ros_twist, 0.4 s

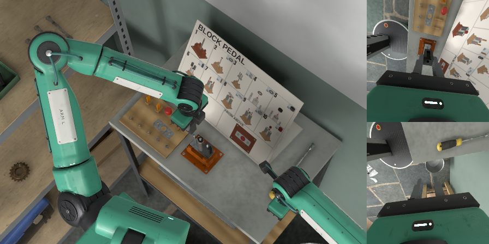R 426 -144 203, -1 1 -100, 100 0 -1, 29. L 454 220 211, 0 5 -100, 100 3 0, 24. Base. Camera -24 -319 1857, 26 31 -91, 65 -75 -7

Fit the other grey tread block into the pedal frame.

right_twist: {linear: {x: 0.000, y: 0.000, z: 0.000}, angular: {x: 0.00, y: 0.00, z: 0.00}}
right_gripper: {position: 0.029}
left_twist: {linear: {x: 0.000, y: -0.009, z: -0.018}, angular: {x: 0.00, y: 0.00, z: 0.00}}
left_gripper: {position: 0.000}
cmd_vel: {linear: {x: 0.000, y: 0.000}, angular: {z: 0.000}}
